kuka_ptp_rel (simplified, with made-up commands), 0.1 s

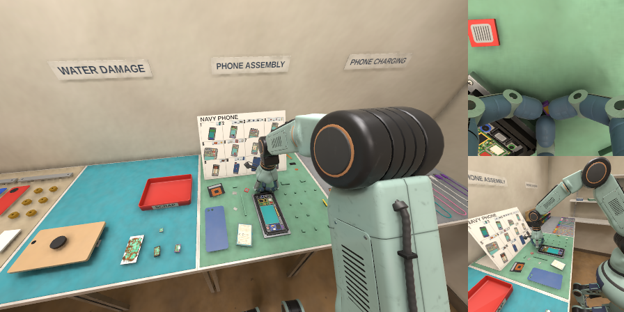R joints 1 23 98 -3 48 69, 490 -16 2, 1 -4 -100, 38 -92 4, 8, tips 0 -13 132, 10 6 132, -10 5 133. Torso joints 169. Base. Camera 64 196 576, 76 -12 -64, -16 -99 0

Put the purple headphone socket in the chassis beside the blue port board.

PTP_REL {A1 0.00, A2 -0.30, A3 -0.11, A4 0.02, A5 0.40, A6 -0.03}
GRIP(0.0)
